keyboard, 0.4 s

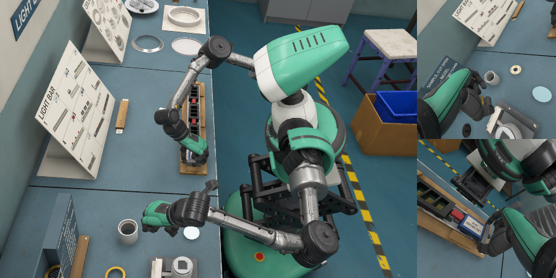R 76 1035 947, 1 100 -9, 100 -1 2, 31, tips 15 15 124, 15 77 126, 6 45 62, -10 43 56, -22 42 51. L -15 932 599, 1 100 0, 84 -1 -55, 11, tips 17 -29 106, 18 -65 108, 7 -44 74, -10 -40 66, -21 -39 59. Base. Camera 1852, 8 69 71, 99 -12 0

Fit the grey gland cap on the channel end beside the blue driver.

R> r4 z7 thumb 0 -11 1 index -1 11 1 middle 0 -1 2 ring 0 -1 1 little 0 0 2 L> x1
